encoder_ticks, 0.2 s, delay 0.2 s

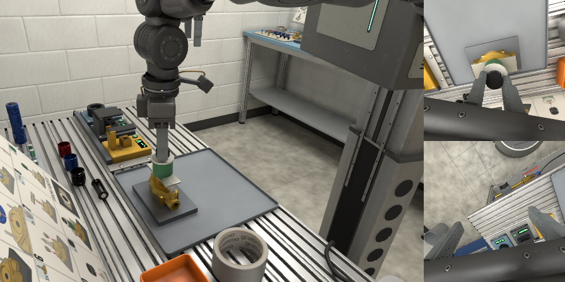R joints -39 139 36 130 -56 18 167, 412 -330 1129, 0 0 -100, 0 100 0, 110. L joints 97 8 -110 79 -73 10 152, 572 95 995, 0 0 -100, 15 99 0, 27. Torso joints 825. Base. Camera 656 652 1325, -28 -83 -48, -96 29 6
1603,3627,2462,3531,1412,2256,3948,110,3147,2141,797,2946,1220,2162,3781,27,825,0,0,2048

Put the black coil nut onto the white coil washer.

1603,3627,2462,3531,1413,2255,3949,110,3149,2141,792,2948,1226,2164,3835,1,826,0,0,2048
